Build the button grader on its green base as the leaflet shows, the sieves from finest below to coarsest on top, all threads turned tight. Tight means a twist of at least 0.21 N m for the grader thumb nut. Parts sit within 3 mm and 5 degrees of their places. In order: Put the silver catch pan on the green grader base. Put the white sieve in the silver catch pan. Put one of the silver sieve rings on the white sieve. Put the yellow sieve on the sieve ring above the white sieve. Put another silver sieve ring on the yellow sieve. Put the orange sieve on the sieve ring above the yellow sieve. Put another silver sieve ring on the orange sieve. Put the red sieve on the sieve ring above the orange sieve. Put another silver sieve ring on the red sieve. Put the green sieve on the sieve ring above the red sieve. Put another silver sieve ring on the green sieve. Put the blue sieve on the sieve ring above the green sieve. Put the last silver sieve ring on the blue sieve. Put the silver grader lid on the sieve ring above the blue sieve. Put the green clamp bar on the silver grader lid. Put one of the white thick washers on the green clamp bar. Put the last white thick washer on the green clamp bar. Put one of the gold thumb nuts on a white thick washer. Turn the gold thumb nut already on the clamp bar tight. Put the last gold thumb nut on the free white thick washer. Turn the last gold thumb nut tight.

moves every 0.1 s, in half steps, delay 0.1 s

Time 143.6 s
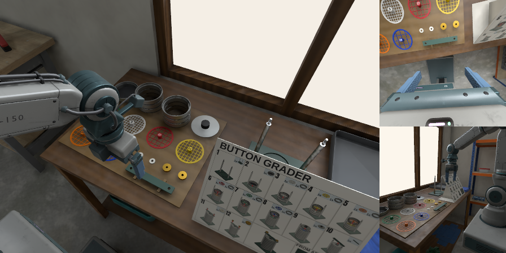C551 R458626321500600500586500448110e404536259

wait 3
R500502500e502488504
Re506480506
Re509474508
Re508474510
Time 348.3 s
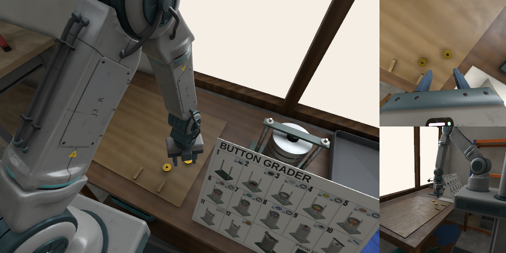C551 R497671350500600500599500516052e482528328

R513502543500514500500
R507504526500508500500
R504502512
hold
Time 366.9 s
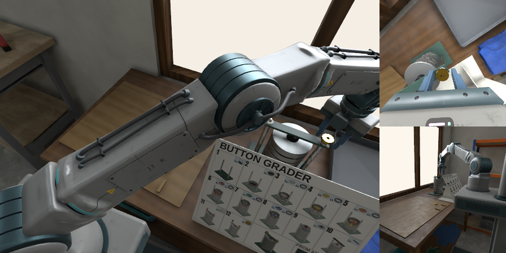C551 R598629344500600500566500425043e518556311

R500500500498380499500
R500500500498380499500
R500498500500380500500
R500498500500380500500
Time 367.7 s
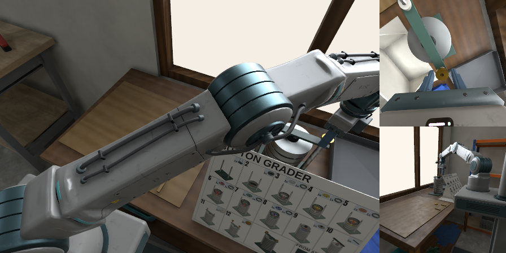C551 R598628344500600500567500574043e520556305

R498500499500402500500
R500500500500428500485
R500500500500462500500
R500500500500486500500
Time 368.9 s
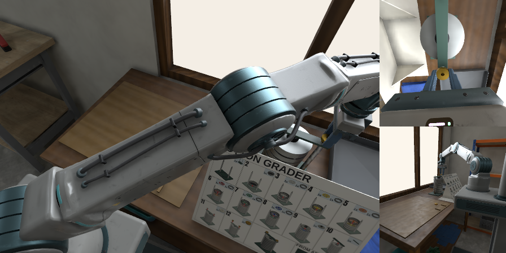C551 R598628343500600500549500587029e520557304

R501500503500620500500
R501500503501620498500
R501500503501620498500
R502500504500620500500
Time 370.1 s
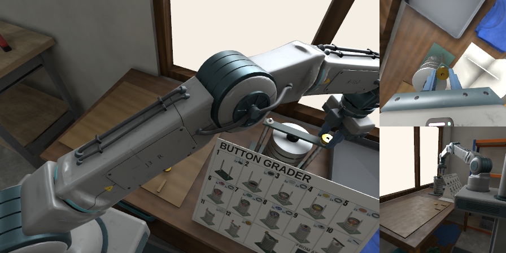C551 R597629343499600500510500401029e516556313

R506500501501620498500
R506500501498622499500
R504500500498622499500
R504500500501620498500
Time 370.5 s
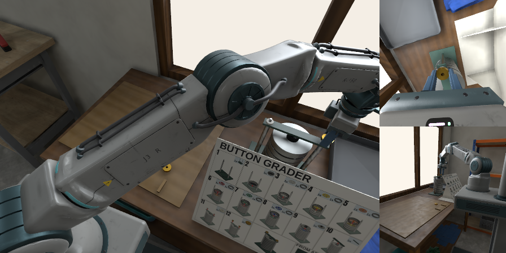C551 R597629344499600500432499426029e515557316

R504500500501620498500
R503500499498620499500
R503500499498620499500
R503500499500618500500
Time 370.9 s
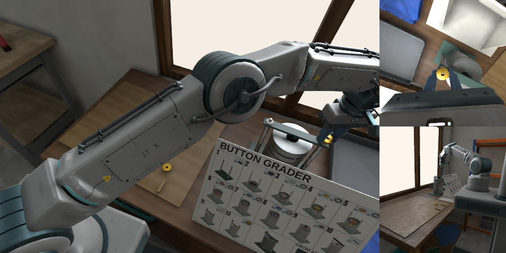C551 R598629344499600500400499502029e515559319

R501500498500598500500
R501500498498572499500
R500500500500540500500
hold
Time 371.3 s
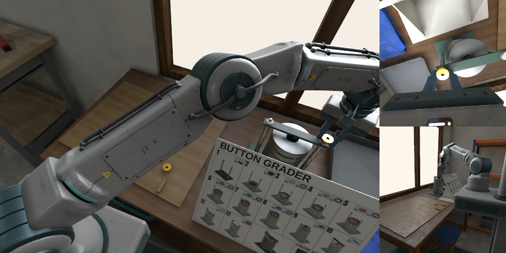C551 R598629344499600500424499565029e514560321

hold
hold
R500500500498498499514
hold
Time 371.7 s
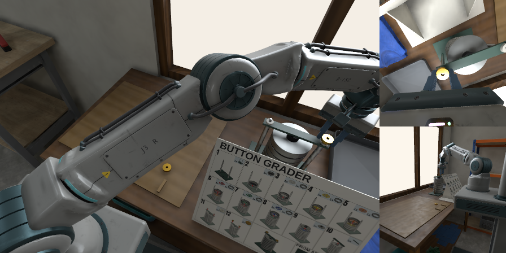C551 R598629344499600500429499570029e514560321

R500500500500500500500
hold
R501500498500488500500
R500500500500464500500
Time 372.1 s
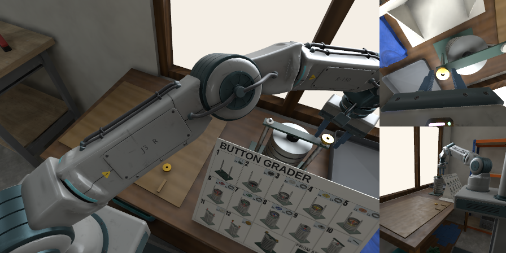C551 R598629344500600500428500570043e514560321

R500500500500434500500
R500498500500406500500
R499498497500388500500
R498500499500380500500
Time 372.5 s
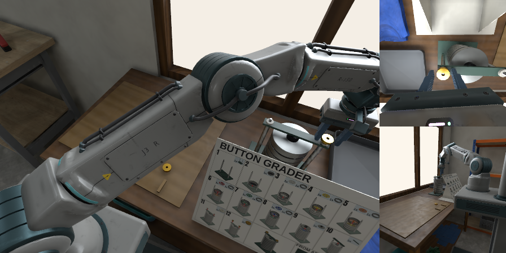C551 R598629344500600500403500525043e514559320

R498502499500380500500
R500500500500380500500
R500498500500380500500
R500498500500380500500
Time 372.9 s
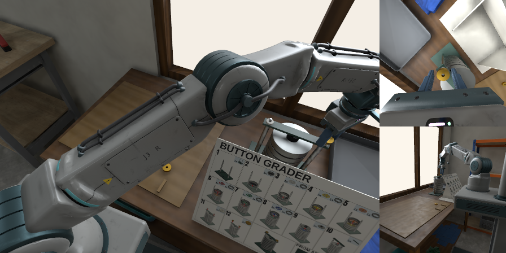C551 R598629343500600500417500444043e515558317

R500500500500380500500
R500500500500380500500
R500500500500380500500
R501500498498380499500
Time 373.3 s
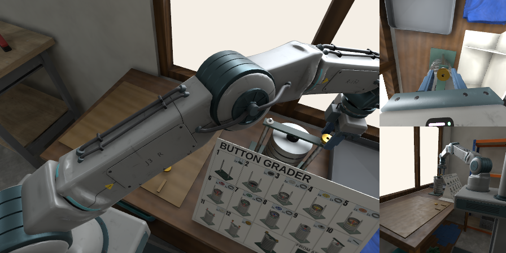C551 R598629344500600500486500401043e516557314

R500500500498378499500
R500500500500380500500
R500500500500380500500
R500500500500380500500
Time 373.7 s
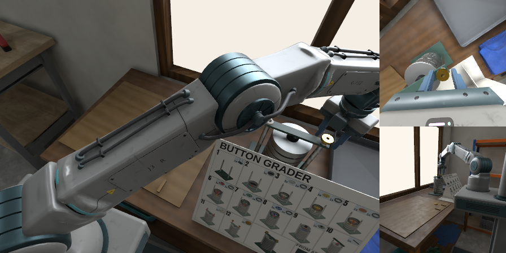C551 R598629344500600500565500424043e517556311

R500500500500380500500
R500498500500380500500
R501500498500380500500
R500500500500380500500
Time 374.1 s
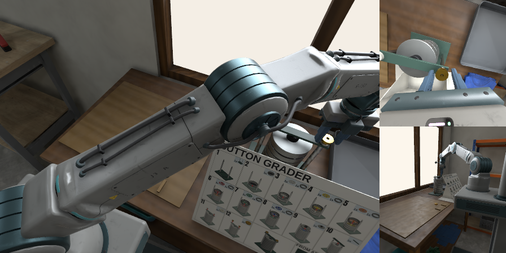C551 R598629344500600500600500499043e519556308

R498500499500380500500
R497500501500378500500
R498500499500380500500
R500500500500380500500
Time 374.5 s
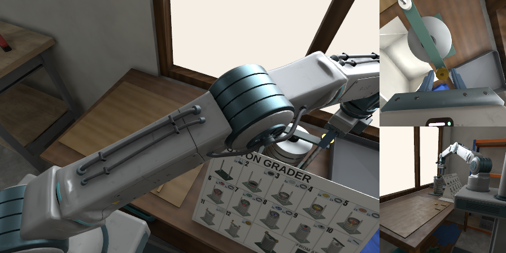C551 R598629343500600500567500574043e520557305

R500500500501392498500
R500500500501414498500
R500500500500446500485
R500500500500474500500
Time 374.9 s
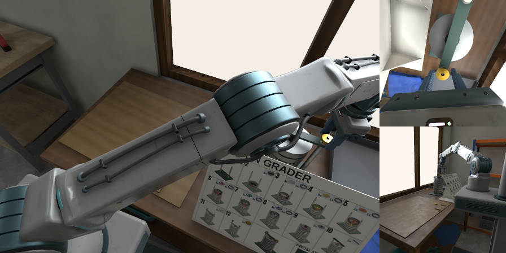C551 R598629343500600500505500600043e521557302

hold
R500500500500500500500
R500500500500514500495
R500500500500536500500
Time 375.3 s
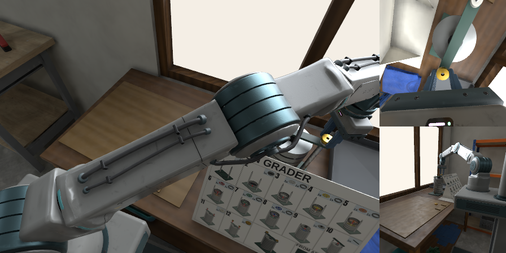C551 R598629344500600500499500600029e522557302

R500500500500566500490
R500500500500596500490
R499500502500614500490
R499500502500620500500
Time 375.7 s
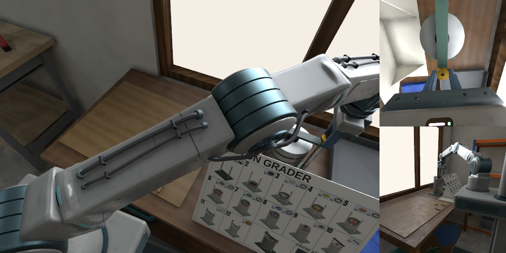C551 R598629343500600500549500587029e521557303

R501500503500620500500
R501500503500620500500
R501500503500620500500
R502500504500620500500
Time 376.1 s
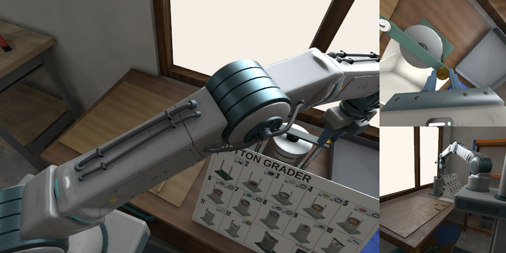C551 R598629343500600500598500522029e519556306

R502500504500620500500
R502500504500620500500
R505500503500620500500
R505500503501620498500
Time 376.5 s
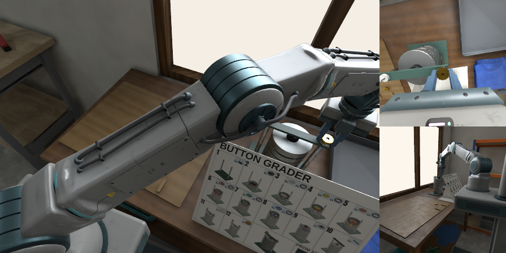C551 R597629343500600499581500442029e518556310

R505500503501620498500
R505500503501622498500
R505500503501622498500
R506500501501620498500
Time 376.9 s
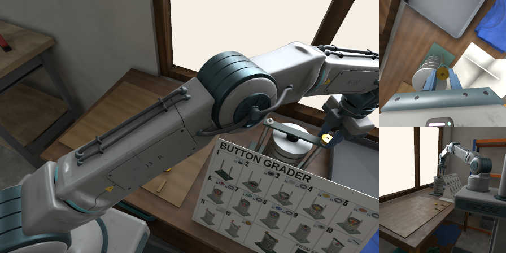C551 R597629343499600500510500400029e517556313

R506500501501620498500
R506500501499620497500
R504500500499620497500
R504500500499620497500
